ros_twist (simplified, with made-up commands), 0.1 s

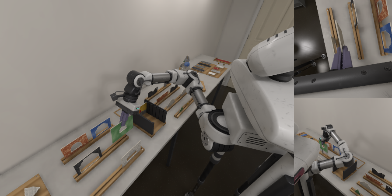R 666 17 251, 18 41 -90, 91 -42 0, 2. Base. Camera 444 440 753, 19 -78 -60, -96 -26 3

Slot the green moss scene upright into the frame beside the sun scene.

twist: {linear: {x: -0.024, y: -0.243, z: -0.008}, angular: {x: 0.00, y: 0.00, z: 0.00}}
gripper: {position: 0.000}
cmd_vel: {linear: {x: 0.000, y: 0.000}, angular: {z: 0.00}}
